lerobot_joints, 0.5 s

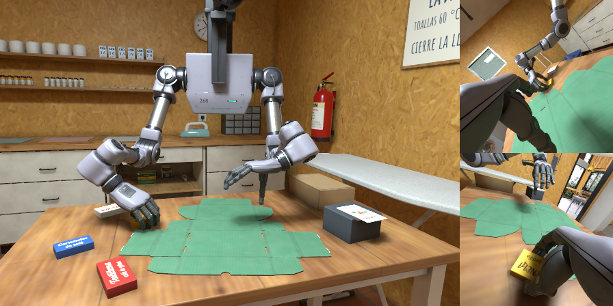R joints 23 10 82 56 -103 -52, 485 -206 20, -30 17 -94, 36 93 6, 53, tips 15 10 124, 23 78 126, 5 79 125, -13 76 122, -33 73 109. L joints 18 4 103 66 -99 -69, 491 99 111, 14 -40 -91, 3 91 -40, 96, tips 15 12 123, 26 -105 124, 5 -106 125, -16 -106 122, -40 -102 103. Torso joints 458. Base. Camera 1314 58 380, -98 -1 -17, -1 100 2
{"right_j1.pos": 23.4, "right_j2.pos": 10.3, "right_j3.pos": 81.7, "right_j4.pos": 55.6, "right_j5.pos": -103.1, "right_j6.pos": -52.4, "right_grip.pos": 56, "right_thumb_x.pos": 15.4, "right_thumb_y.pos": 10.2, "right_thumb_z.pos": 124.4, "right_index_x.pos": 23.3, "right_index_y.pos": 78.2, "right_index_z.pos": 125.8, "right_middle_x.pos": 5.0, "right_middle_y.pos": 79.1, "right_middle_z.pos": 125.5, "right_ring_x.pos": -13.4, "right_ring_y.pos": 75.9, "right_ring_z.pos": 121.9, "right_little_x.pos": -33.5, "right_little_y.pos": 72.8, "right_little_z.pos": 109.4, "left_j1.pos": 17.7, "left_j2.pos": 4.0, "left_j3.pos": 103.2, "left_j4.pos": 66.4, "left_j5.pos": -99.1, "left_j6.pos": -68.7, "left_grip.pos": 100, "left_thumb_x.pos": 15.0, "left_thumb_y.pos": 12.0, "left_thumb_z.pos": 123.1, "left_index_x.pos": 25.9, "left_index_y.pos": -105.5, "left_index_z.pos": 124.4, "left_middle_x.pos": 5.0, "left_middle_y.pos": -106.2, "left_middle_z.pos": 125.3, "left_ring_x.pos": -16.1, "left_ring_y.pos": -106.3, "left_ring_z.pos": 121.7, "left_little_x.pos": -39.7, "left_little_y.pos": -102.0, "left_little_z.pos": 103.2, "t1.pos": 458.1, "forward.pos": 0.0, "left.pos": 0.0, "turn_left.pos": 0.0}

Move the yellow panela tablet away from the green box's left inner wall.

{"right_j1.pos": 23.5, "right_j2.pos": 11.9, "right_j3.pos": 85.6, "right_j4.pos": 57.8, "right_j5.pos": -104.7, "right_j6.pos": -48.4, "right_grip.pos": 38, "right_thumb_x.pos": 15.4, "right_thumb_y.pos": 25.5, "right_thumb_z.pos": 123.5, "right_index_x.pos": 22.3, "right_index_y.pos": 70.5, "right_index_z.pos": 124.8, "right_middle_x.pos": 5.0, "right_middle_y.pos": 74.4, "right_middle_z.pos": 124.3, "right_ring_x.pos": -13.4, "right_ring_y.pos": 74.3, "right_ring_z.pos": 121.8, "right_little_x.pos": -33.8, "right_little_y.pos": 72.1, "right_little_z.pos": 109.3, "left_j1.pos": 17.7, "left_j2.pos": 4.0, "left_j3.pos": 103.2, "left_j4.pos": 66.3, "left_j5.pos": -99.1, "left_j6.pos": -68.7, "left_grip.pos": 100, "left_thumb_x.pos": 15.0, "left_thumb_y.pos": 12.0, "left_thumb_z.pos": 123.1, "left_index_x.pos": 25.9, "left_index_y.pos": -105.4, "left_index_z.pos": 124.4, "left_middle_x.pos": 5.0, "left_middle_y.pos": -106.2, "left_middle_z.pos": 125.3, "left_ring_x.pos": -16.1, "left_ring_y.pos": -106.3, "left_ring_z.pos": 121.7, "left_little_x.pos": -39.7, "left_little_y.pos": -102.0, "left_little_z.pos": 103.2, "t1.pos": 458.1, "forward.pos": 0.0, "left.pos": -0.1, "turn_left.pos": 0.0}
